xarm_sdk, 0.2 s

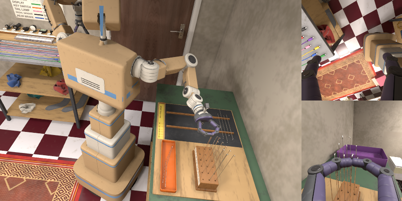R -110 -690 290, -78 -63 0, -63 78 -1, 0, tips 0 -6 130, 0 6 131. L 348 468 244, 0 0 -100, -1 -100 0, 126, tips 0 75 146, 0 -74 147. Base. Camera -798 -649 1030, 68 28 -68, 46 -88 9
right.set_servo_cartesian([-110.2, -690.4, 289.7, -94.1, -89.5, 133.2])
right.set_gripper_position(0)
right.move_thumb(0.0, -6.2, 129.7)
right.move_index(0.0, 6.0, 130.5)
left.set_servo_cartesian([348.0, 468.3, 244.1, 180.0, 0.0, -0.4])
left.set_gripper_position(850)
left.move_thumb(0.0, 74.5, 146.0)
left.move_index(0.0, -74.1, 146.5)
base.move(0.0, 0.0, 0.0)

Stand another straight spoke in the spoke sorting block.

right.set_servo_cartesian([-110.3, -689.8, 262.7, -115.2, -89.5, 154.3])
right.set_gripper_position(1)
right.move_thumb(0.0, -2.6, 127.2)
right.move_index(0.0, 1.0, 127.5)
base.move(0.0, -0.1, 0.0)
